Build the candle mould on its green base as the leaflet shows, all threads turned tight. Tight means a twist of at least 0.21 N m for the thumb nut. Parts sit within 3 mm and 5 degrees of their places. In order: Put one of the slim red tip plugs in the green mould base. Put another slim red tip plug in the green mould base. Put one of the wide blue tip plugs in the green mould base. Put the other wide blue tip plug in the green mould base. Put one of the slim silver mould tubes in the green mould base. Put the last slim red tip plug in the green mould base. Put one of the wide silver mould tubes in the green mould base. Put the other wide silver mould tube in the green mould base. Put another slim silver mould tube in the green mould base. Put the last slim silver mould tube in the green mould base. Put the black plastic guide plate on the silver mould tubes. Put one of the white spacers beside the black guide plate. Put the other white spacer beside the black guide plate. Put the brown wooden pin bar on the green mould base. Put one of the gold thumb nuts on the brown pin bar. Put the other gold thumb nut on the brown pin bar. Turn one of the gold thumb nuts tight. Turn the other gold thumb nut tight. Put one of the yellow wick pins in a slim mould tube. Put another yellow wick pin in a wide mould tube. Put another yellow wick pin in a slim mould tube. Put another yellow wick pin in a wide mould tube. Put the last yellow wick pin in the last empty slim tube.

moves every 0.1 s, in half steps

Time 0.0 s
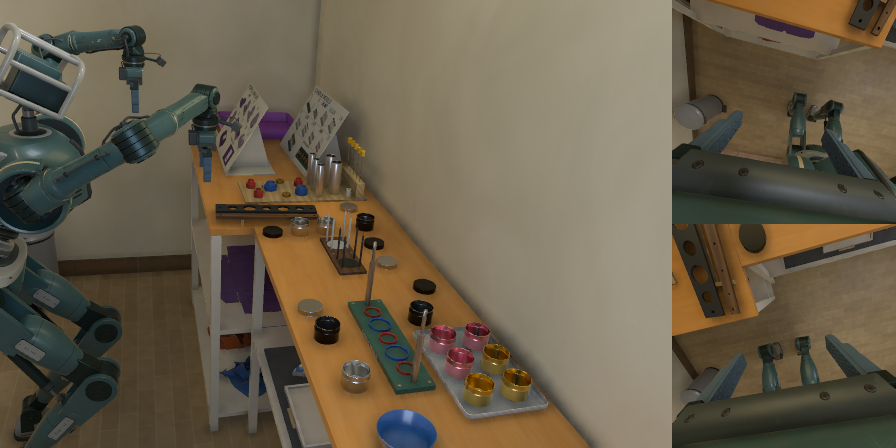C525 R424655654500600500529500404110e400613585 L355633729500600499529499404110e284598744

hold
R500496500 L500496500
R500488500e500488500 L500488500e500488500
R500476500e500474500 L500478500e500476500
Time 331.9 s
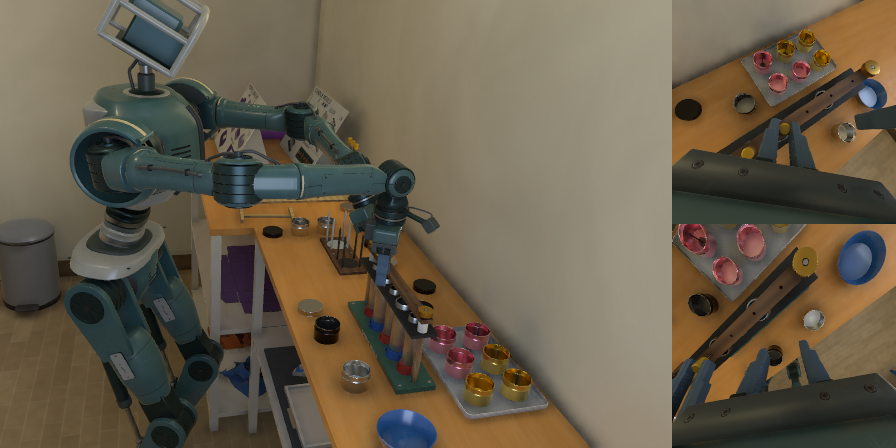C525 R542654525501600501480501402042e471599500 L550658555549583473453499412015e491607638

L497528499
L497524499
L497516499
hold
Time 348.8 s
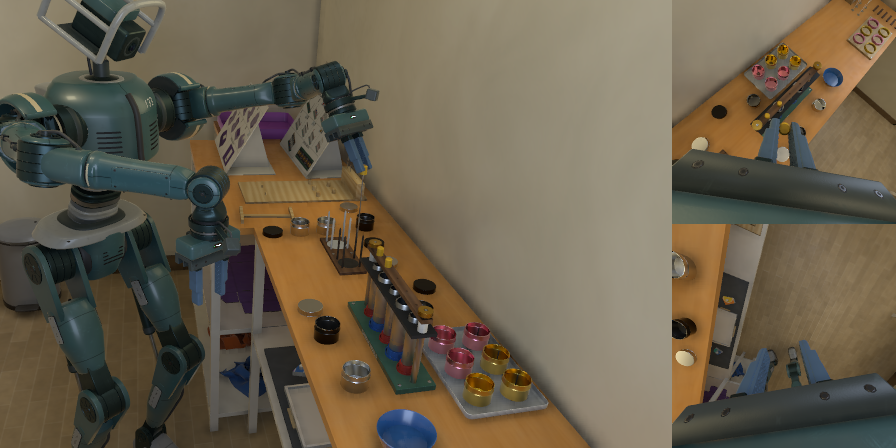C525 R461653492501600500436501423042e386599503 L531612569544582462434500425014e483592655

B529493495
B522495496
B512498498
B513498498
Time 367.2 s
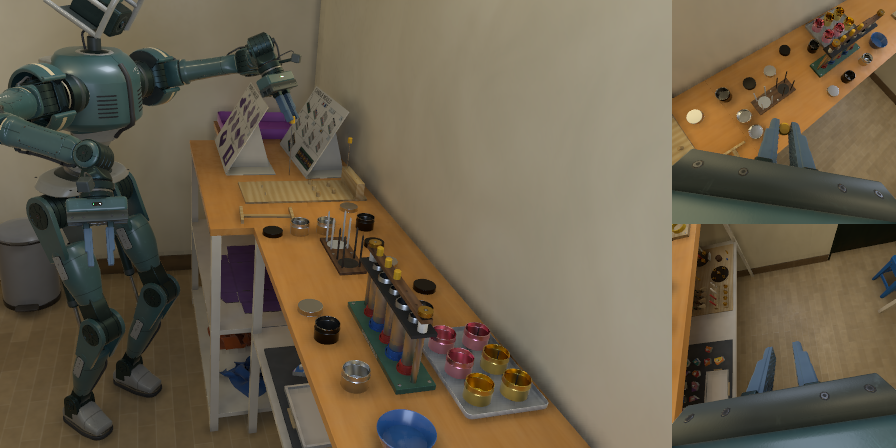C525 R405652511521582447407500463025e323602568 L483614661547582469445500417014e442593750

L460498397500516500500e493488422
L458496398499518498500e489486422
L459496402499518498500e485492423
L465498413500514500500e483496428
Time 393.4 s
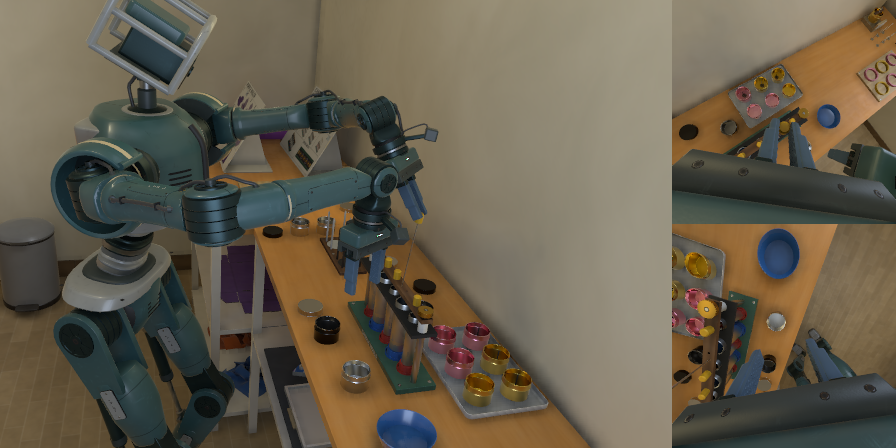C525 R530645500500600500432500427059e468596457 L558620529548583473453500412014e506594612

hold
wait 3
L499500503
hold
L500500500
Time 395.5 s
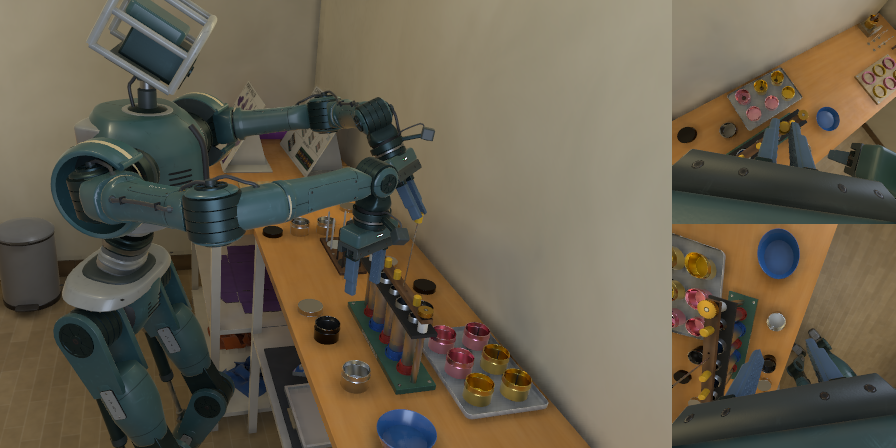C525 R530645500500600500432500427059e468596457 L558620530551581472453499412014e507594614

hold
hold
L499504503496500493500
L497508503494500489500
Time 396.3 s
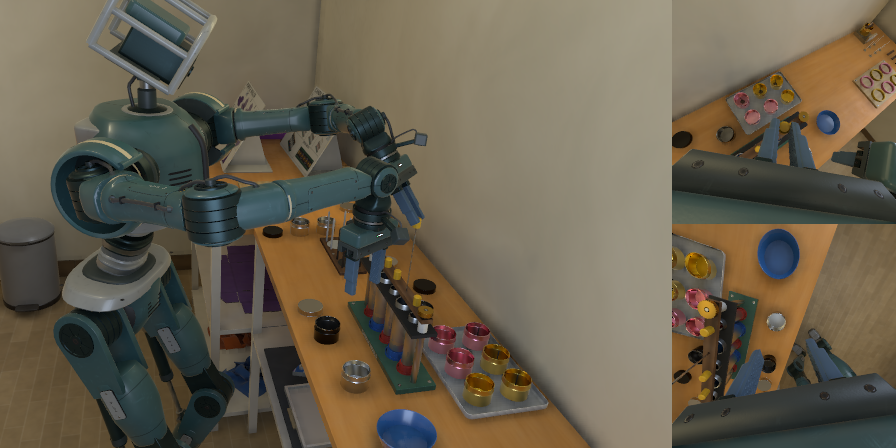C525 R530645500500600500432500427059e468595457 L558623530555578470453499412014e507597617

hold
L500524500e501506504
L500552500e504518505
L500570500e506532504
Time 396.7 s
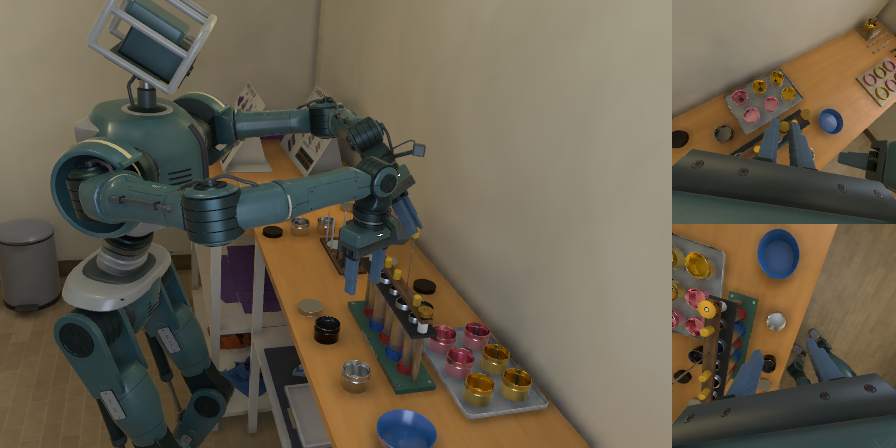C525 R530645500500600500432500427059e468595457 L558631530555578470453499412014e507599618

L500578500e504536507
L499582498
L499580498
L499572498
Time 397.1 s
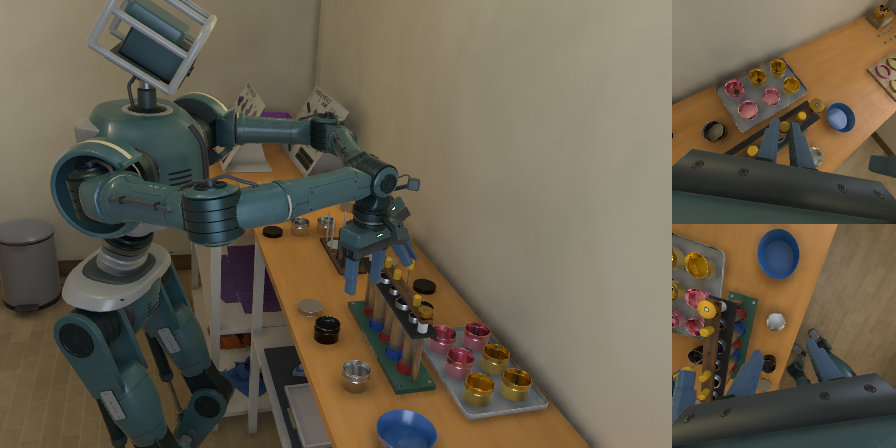C525 R530645500500600500432500427059e468596457 L558649530555578470453499412014e508608619

L500560500
L500546500
L500534500
L500528500
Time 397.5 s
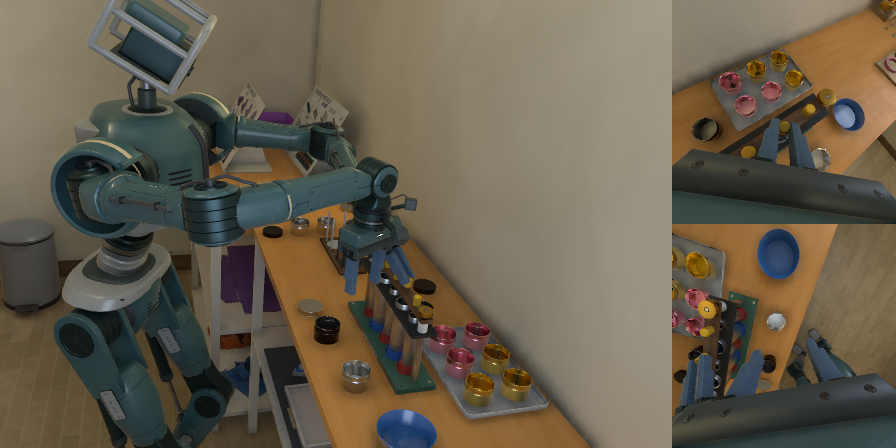C525 R530645500500600500432500427059e468595457 L558658530555578470453499412014e508614619

L498526501
L498516501e500502500
hold
hold
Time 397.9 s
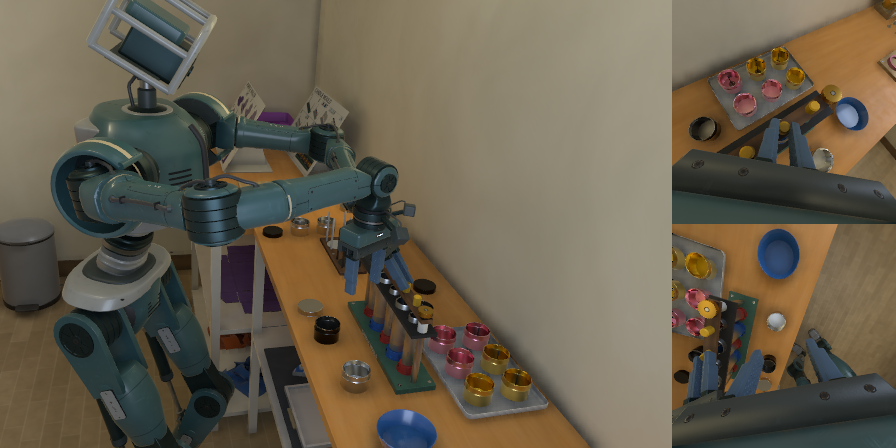C525 R530645500500600500432500427059e468595457 L558661530556577470453500412014e508615619

L497502499501500502510
hold
hold
hold
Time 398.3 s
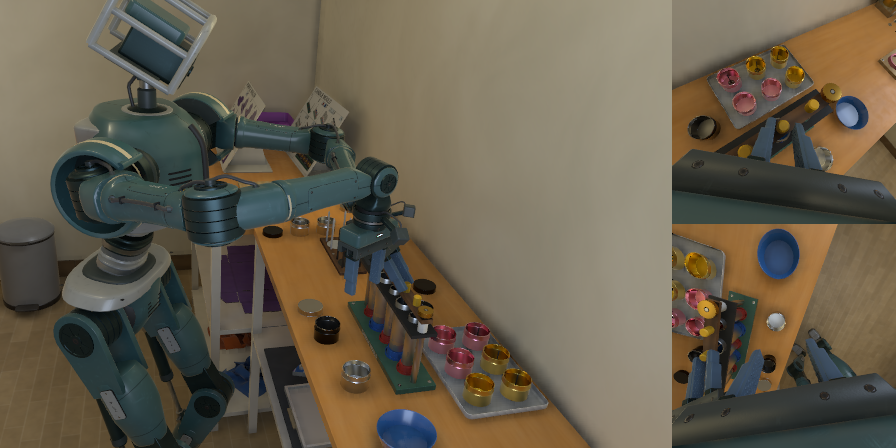C525 R530645500500600500432500427059e468595457 L557661530555578470453499412024e508615619

L500494500
L498470501
L489448506501500504500
L463452516509500516500
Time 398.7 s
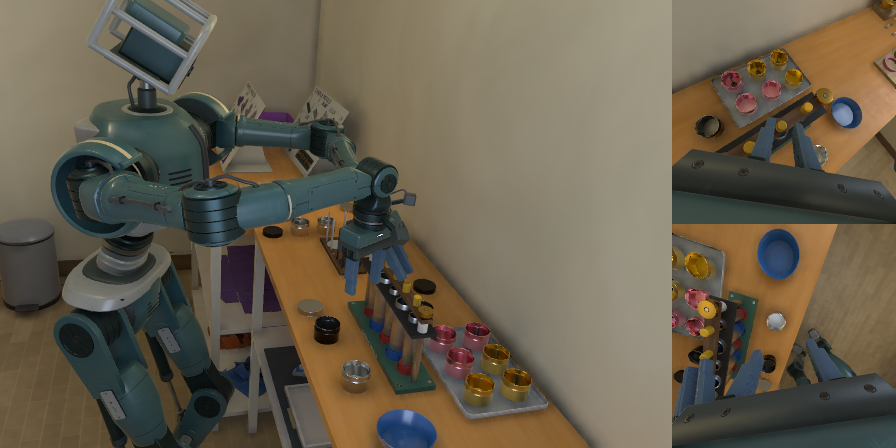C525 R530645500500600500432500427059e468595457 L555654531553580471453499412024e508612619

L437470525515500527535
L423482529519500532500e499470503
L420488533519500534500e499474503
L420488533519500534500e498478501
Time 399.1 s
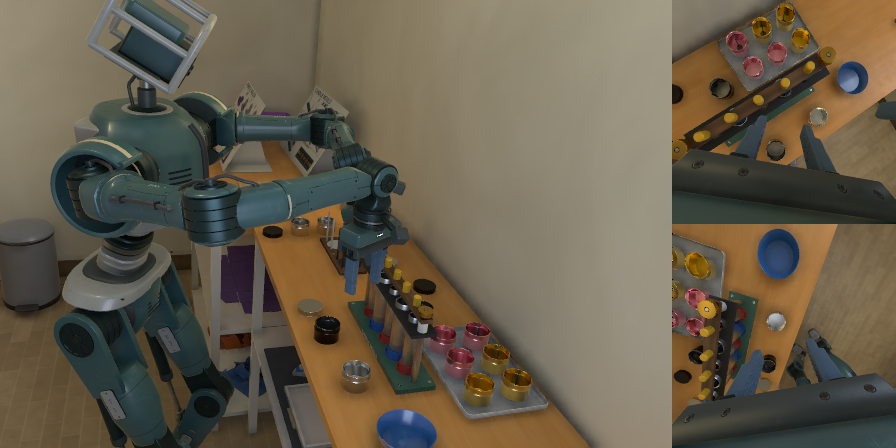C525 R530645500500600500432500427059e468595457 L538649537532593482453499412052e508606620

L420488533519500534500
L420488533519500534500
L420486533519500534500
L431490527516500529500
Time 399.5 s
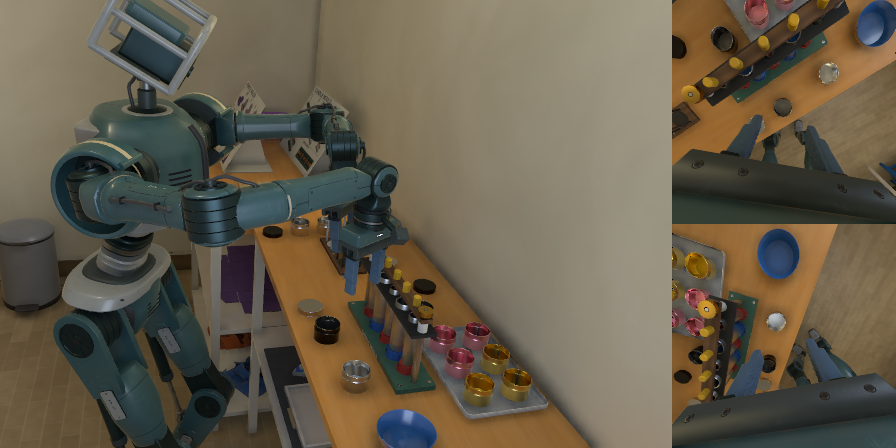C525 R530645500500600500432500427059e468596457 L521646544508600496453500412059e508603620

L446492520511500522500
L468496513508500512500
L491500505504498505500
hold
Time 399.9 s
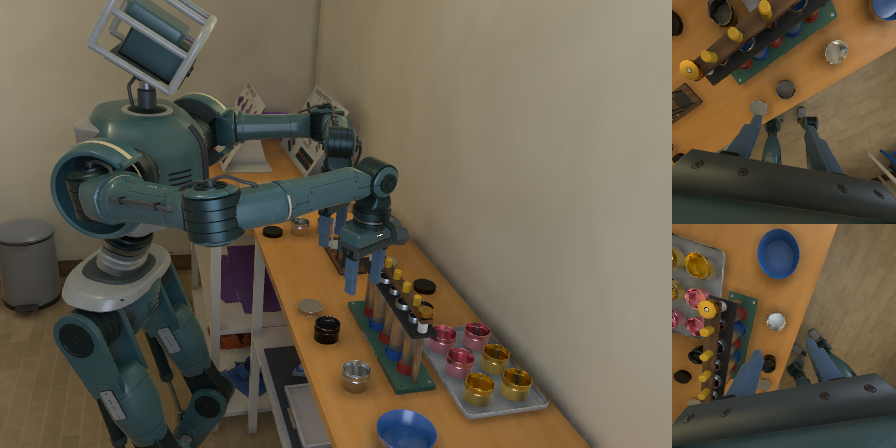C525 R530645500500600500432500427059e468596457 L516646546500600500453500412059e508603620

hold
hold
hold
hold
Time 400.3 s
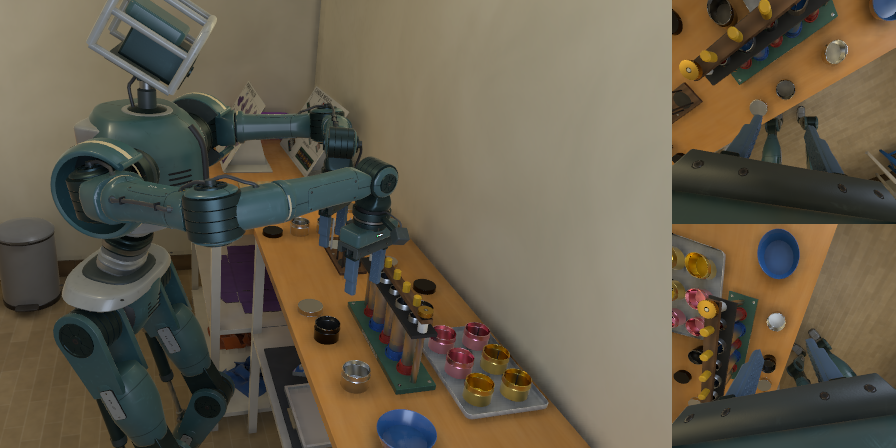C525 R530645500500600500432500427059e468596457 L516646546500600500453500412059e508603620

hold
hold
hold
hold
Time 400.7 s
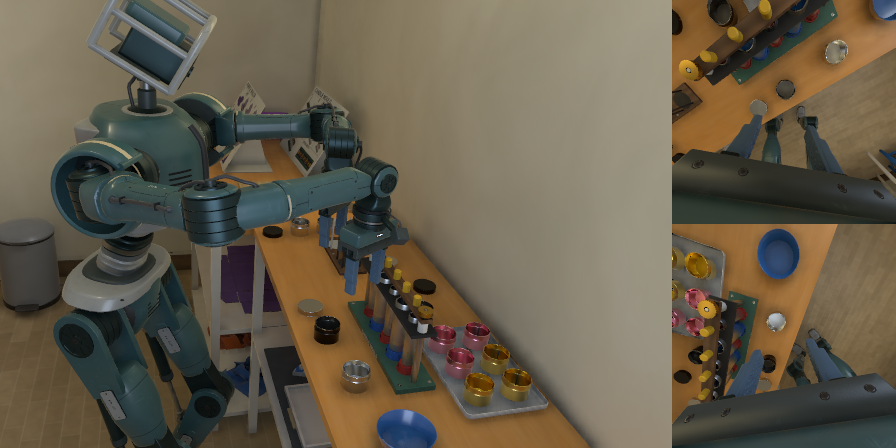C525 R530645500500600500432500427059e468596457 L516646546500600500453500412059e508603620

done
